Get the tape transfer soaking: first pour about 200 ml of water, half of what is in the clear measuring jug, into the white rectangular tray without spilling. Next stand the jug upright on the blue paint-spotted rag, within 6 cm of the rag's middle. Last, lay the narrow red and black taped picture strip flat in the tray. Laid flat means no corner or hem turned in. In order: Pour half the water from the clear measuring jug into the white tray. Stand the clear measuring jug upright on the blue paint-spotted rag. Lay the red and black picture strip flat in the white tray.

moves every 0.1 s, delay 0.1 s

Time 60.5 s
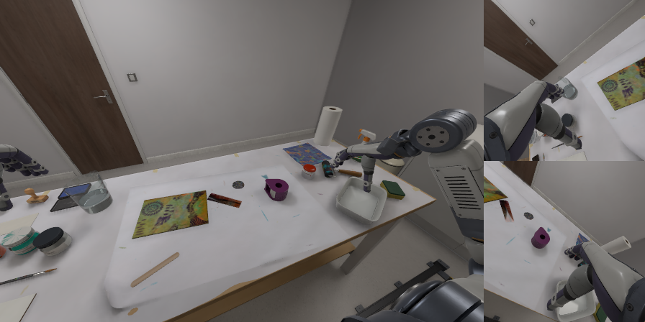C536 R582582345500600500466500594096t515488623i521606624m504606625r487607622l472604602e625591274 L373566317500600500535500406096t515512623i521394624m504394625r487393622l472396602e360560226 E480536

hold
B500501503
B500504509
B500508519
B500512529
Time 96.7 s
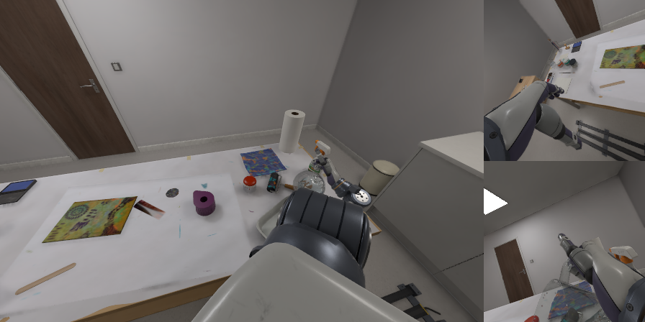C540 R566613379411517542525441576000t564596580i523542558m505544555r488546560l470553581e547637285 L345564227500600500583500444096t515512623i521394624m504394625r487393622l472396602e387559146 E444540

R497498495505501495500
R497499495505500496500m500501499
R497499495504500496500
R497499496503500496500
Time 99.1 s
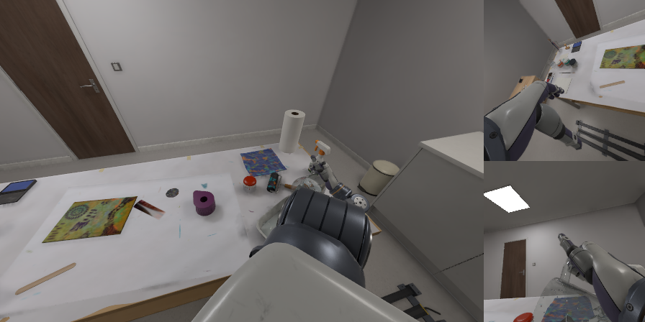C540 R561613373414521547514422561000t564596580i522541557m505544553r488545557l470553581e542639284 L345564227500600500583500444096t515512623i521394624m504394625r487393622l472396602e387559146 E444540

R498500498501500498500
R499499498501500497500
R499499498
R499499498501500498500r500501499
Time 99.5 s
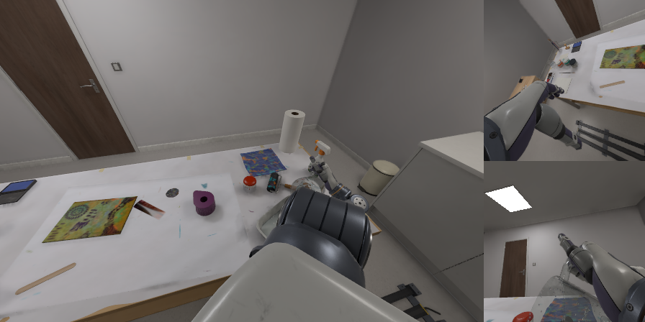C540 R561614373415522547513421559000t564596580i522542557m505544553r488544556l470553581e542639284 L345564227500600500583500444096t515512623i521394624m504394625r487393622l472396602e387559146 E444540

R499499497501500498500
R498499497502500498500
hold
R499500498501500498500
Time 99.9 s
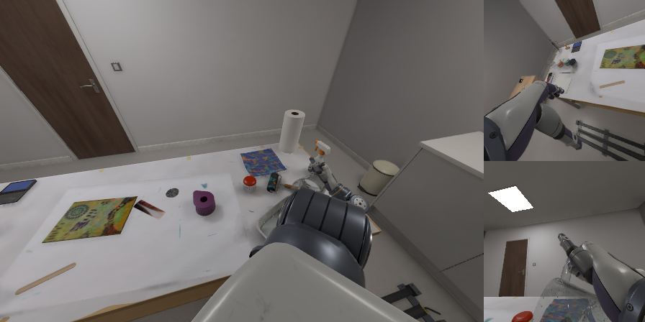C540 R560614372415522548512419557000t564596580i522542557m505544553r488544556l470553581e541639284 L345564227500600500583500444096t515512623i521394624m504394625r487393622l472396602e387559146 E444540

hold
hold
R500499501499500500500
R501498502497500501500
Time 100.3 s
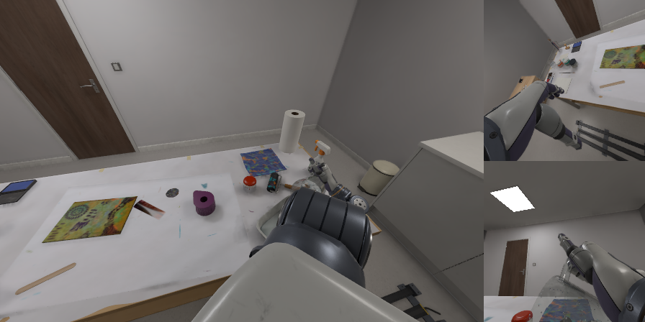C540 R560614372415522548511419557000t564596580i522542557m505544553r488545556l470553581e541639284 L345564227500600500583500444096t515512623i521394624m504394625r487393622l472396602e387559146 E444540

R503498505495500503500
R505498506494500504500e503499505
R507498508492500505500
R508497509491500506500
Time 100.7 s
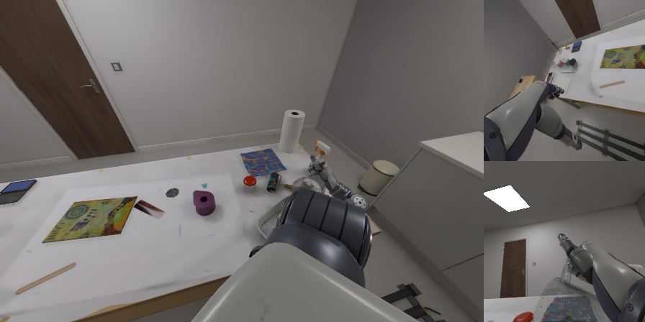C540 R562613375414521546517425565000t564596580i522542557m505544553r488545556l470553581e542639285 L345564227500600500583500444096t515512623i521394624m504394625r487393622l472396602e388559146 E444540

R508497510490500507500
R508498509489500507500
R508499509489500507500
R507500508489500507500
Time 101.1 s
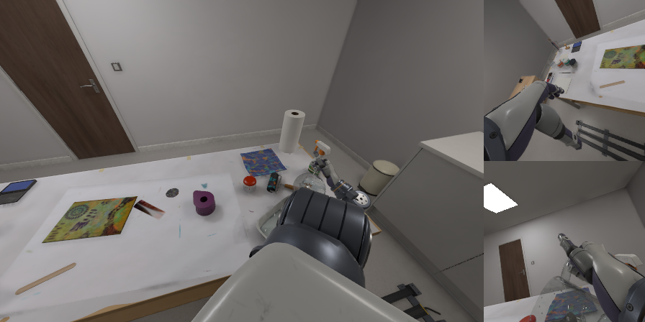C540 R565613378412518543523436573000t564596580i522542557m505544553r488545556l470553581e546638286 L345564227500600500583500444096t515512623i521394624m504394625r487393622l472396602e388559146 E444540

R506501508489500506500
R505501507489499505500
R505501505490499505500
R505501504491500504500
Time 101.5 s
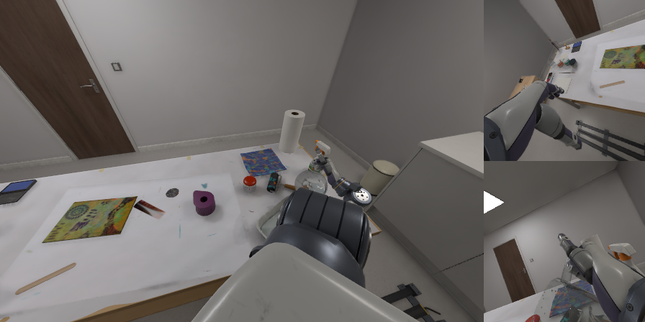C540 R567613381410516540527450582000t564596580i522541557m505544553r488545556l470553581e549637286 L345564227500600500583500444096t515512623i521394624m504394625r487393622l472396602e388559146 E444540

R503500503493500503500
R501500502495500502500
R501500501497500501500
R501500500498500500500
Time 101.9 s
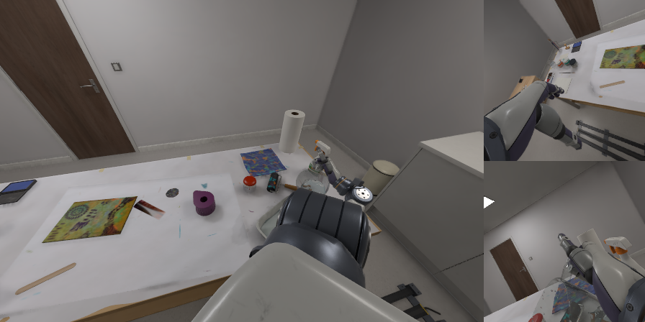C540 R568614382409515539529456585000t564596580i522541557m505544553r488545556l470553581e551636286 L345564227500600500583500444096t515512623i521394624m504394625r487393622l472396602e388559146 E444540

hold
hold
hold
hold
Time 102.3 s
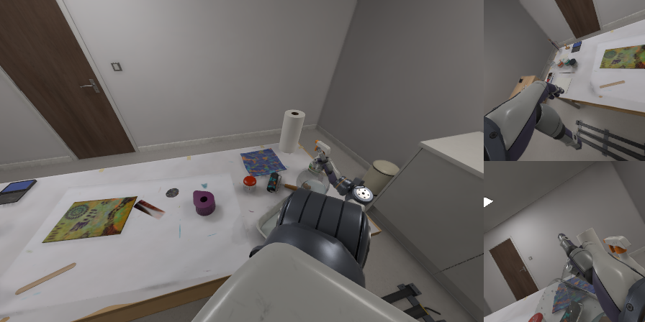C540 R568614382409515539529457585000t564596580i522541557m505544553r488545556l470553581e551636286 L345564227500600500583500444096t515512623i521394624m504394625r487393622l472396602e387559146 E444540

hold
hold
hold
hold
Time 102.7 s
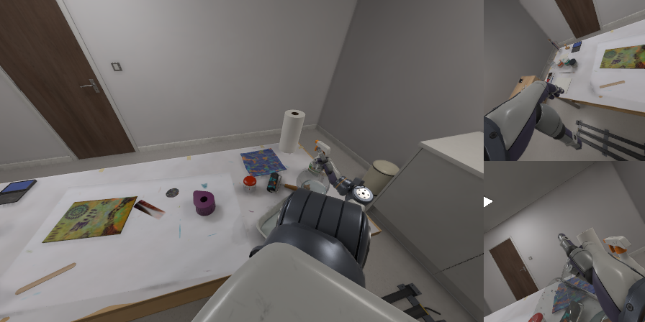C540 R568614382409515539529457585000t564596580i522541557m505544553r488545556l470553581e551636286 L345564227500600500583500444096t515512623i521394624m504394625r487393622l472396602e387559146 E444540

hold
hold
hold
hold
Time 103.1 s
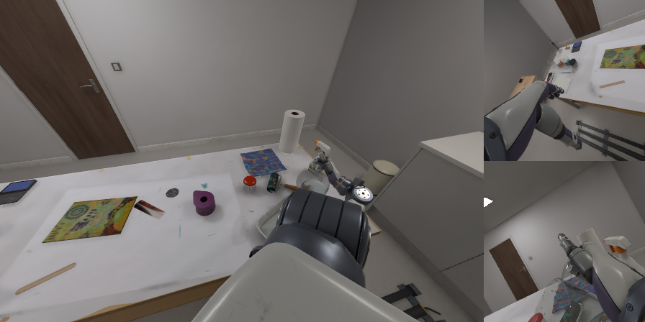C540 R568614382409515539529457585000t564596580i522541557m505544553r488545556l470553581e551636286 L345564227500600500583500444096t515512623i521394624m504394625r487393622l472396602e387559146 E444540

hold
hold
hold
hold
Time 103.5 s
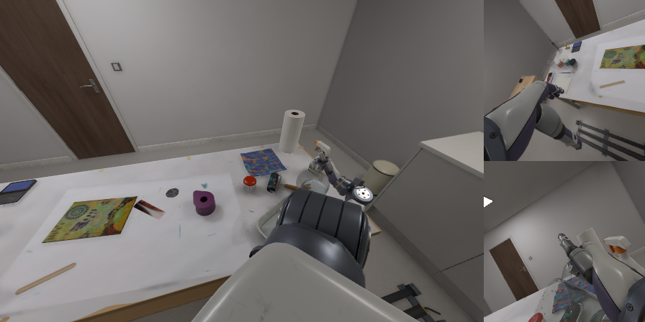C540 R568614382409515539529457585000t564596580i522541557m505544553r488545556l470553581e551636286 L345564227500600500583500444096t515512623i521394624m504394625r487393622l472396602e388559146 E444540

hold
hold
hold
hold
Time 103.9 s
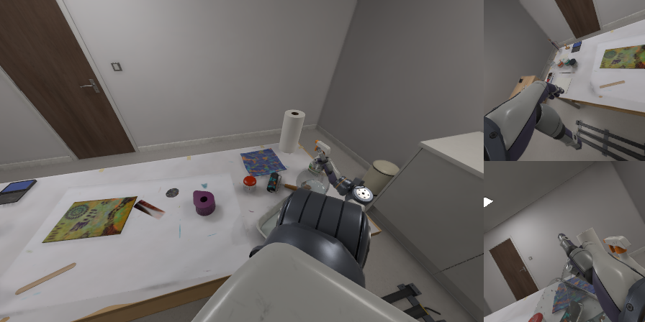C540 R568614382409515539529457585000t564596580i522541557m505544553r488545556l470553581e551636286 L345564227500600500583500444096t515512623i521394624m504394625r487393622l472396602e388559146 E444540

hold
hold
hold
hold
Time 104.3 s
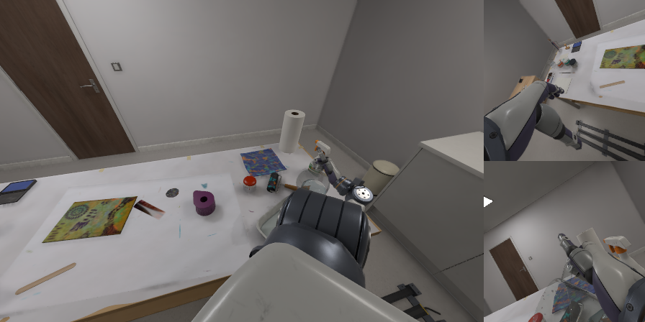C540 R568614382409515539529457585000t564596580i522541557m505544553r488545556l470553581e551636286 L345564227500600500583500444096t515512623i521394624m504394625r487393622l472396602e388559146 E444540

hold
hold
hold
hold
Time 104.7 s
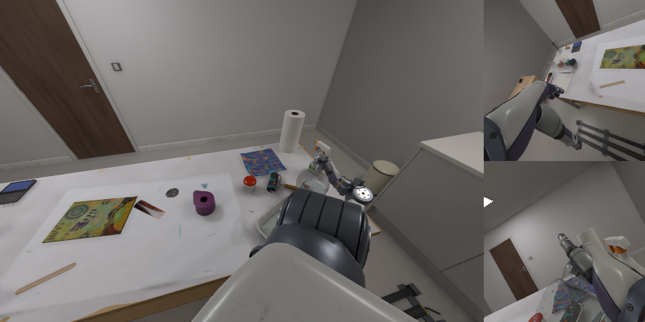C540 R568614382409515539529457585000t564596580i522541557m505544553r488545556l470553581e551636286 L345564227500600500583500444096t515512623i521394624m504394625r487393622l472396602e388559146 E444540

hold
hold
hold
hold
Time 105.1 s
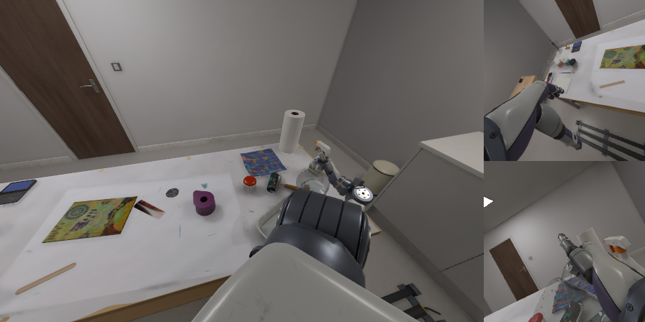C540 R568614382409515539529457585000t564596580i522541557m505544553r488545556l470553581e551636286 L345564227500600500583500444096t515512623i521394624m504394625r487393622l472396602e388559146 E444540

hold
hold
hold
hold
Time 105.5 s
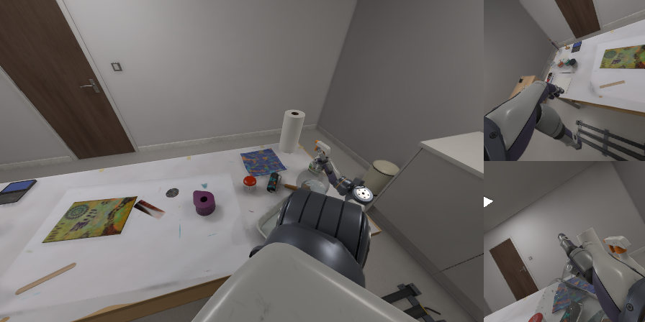C540 R568614382409515539529457585000t564596580i522541557m505544553r488545556l470553581e551636286 L345564227500600500583500444096t515512623i521394624m504394625r487393622l472396602e388559146 E444540

R499499499500500499500
R499499499501500499500
R499499498502501498500
R498498498503501498500
